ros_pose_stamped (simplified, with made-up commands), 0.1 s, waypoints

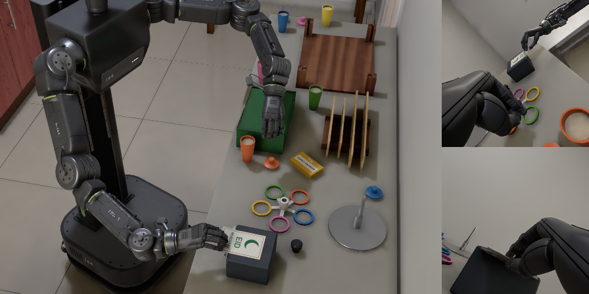R 697 -281 81, 63 59 -50, 49 19 85, 0, tips 12 35 104, 17 44 105, 3 47 105, -11 47 102, -23 43 92. L 608 71 135, 9 -25 -96, -49 83 -26, 0, tips 8 -36 100, 18 -39 104, 3 -43 106, -11 -42 102, -23 -44 92. Base. Camera 1225 -1033 1257, -42 60 -68, 82 57 0
right_pose: {position: {x: 0.6972, y: -0.2812, z: 0.0815}, orientation: {x: 0.422, y: 0.755, z: 0.478, w: 0.152}}
right_gripper: {position: 0.0000}
right_thumb: {thumb_x: 0.0121, thumb_y: 0.0348, thumb_z: 0.1039}
right_index: {index_x: 0.0175, index_y: 0.0436, index_z: 0.1049}
right_middle: {middle_x: 0.0027, middle_y: 0.0470, middle_z: 0.1053}
right_ring: {ring_x: -0.0109, ring_y: 0.0469, ring_z: 0.1020}
right_little: {little_x: -0.0233, little_y: 0.0433, little_z: 0.0921}
left_pose: {position: {x: 0.6082, y: 0.0711, z: 0.1347}, orientation: {x: -0.255, y: 0.958, z: -0.133, w: 0.011}}
left_gripper: {position: 0.0000}
left_thumb: {thumb_x: 0.0076, thumb_y: -0.0364, thumb_z: 0.1004}
left_index: {index_x: 0.0181, index_y: -0.0389, index_z: 0.1044}
left_middle: {middle_x: 0.0030, middle_y: -0.0428, middle_z: 0.1060}
left_ring: {ring_x: -0.0106, ring_y: -0.0422, ring_z: 0.1021}
left_little: {little_x: -0.0232, little_y: -0.0435, little_z: 0.0917}
base: {forward: 0.0000, left: 0.0000, turn_left: 0.000}

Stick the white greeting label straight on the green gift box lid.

right_pose: {position: {x: 0.6981, y: -0.2807, z: 0.0843}, orientation: {x: 0.424, y: 0.755, z: 0.478, w: 0.148}}
right_thumb: {thumb_x: 0.0144, thumb_y: 0.0508, thumb_z: 0.0970}
right_index: {index_x: 0.0167, index_y: 0.0362, index_z: 0.1020}
right_middle: {middle_x: 0.0032, middle_y: 0.0405, middle_z: 0.1025}
right_ring: {ring_x: -0.0104, ring_y: 0.0435, ring_z: 0.1005}
right_little: {little_x: -0.0229, little_y: 0.0417, little_z: 0.0918}
left_pose: {position: {x: 0.6086, y: 0.0700, z: 0.1346}, orientation: {x: -0.251, y: 0.958, z: -0.136, w: 0.007}}
left_thumb: {thumb_x: 0.0069, thumb_y: -0.0364, thumb_z: 0.0999}
left_index: {index_x: 0.0185, index_y: -0.0385, index_z: 0.1038}
left_middle: {middle_x: 0.0026, middle_y: -0.0411, middle_z: 0.1048}
left_little: {little_x: -0.0232, little_y: -0.0436, little_z: 0.0917}
